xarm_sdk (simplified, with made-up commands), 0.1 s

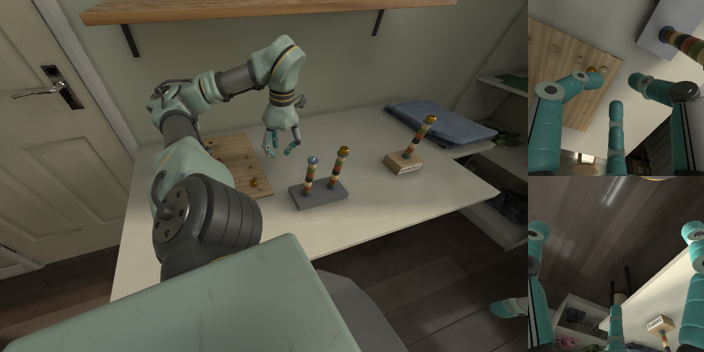R 450 -34 227, 0 0 -100, 0 100 0, 142, tips 0 -82 147, 71 41 147, -71 41 147. L 276 497 176, 1 0 -100, 78 -63 1, 33, tips 0 24 147, 22 -12 146, -21 -12 146. Base. Head 67 46. Camera 55 77 551, 27 64 -72, 92 -38 0
right.set_servo_cartesian([450.4, -33.6, 227.0, -180.0, -0.1, -180.0])
right.set_gripper_position(850)
right.move_thumb(0.0, -81.8, 146.7)
right.move_index(70.7, 40.8, 146.7)
right.move_middle(-70.7, 40.8, 146.7)
left.set_servo_cartesian([275.8, 497.5, 175.7, 179.7, -0.3, 51.2])
left.set_gripper_position(197)
left.move_thumb(0.0, 24.0, 146.5)
left.move_index(21.6, -12.4, 146.0)
left.move_middle(-21.4, -12.0, 146.4)
base.move(0.0, 0.0, 0.0)
head.move(67.4, 45.8)

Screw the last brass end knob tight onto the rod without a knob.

right.set_servo_cartesian([450.3, -33.5, 227.0, -179.9, -0.1, -180.0])
left.set_servo_cartesian([245.7, 513.4, 132.9, 179.7, -0.2, 64.5])
left.set_gripper_position(195)
left.move_thumb(0.0, 24.3, 146.6)
left.move_index(21.3, -12.0, 146.0)
left.move_middle(-21.4, -12.1, 146.3)
head.move(67.3, 45.8)
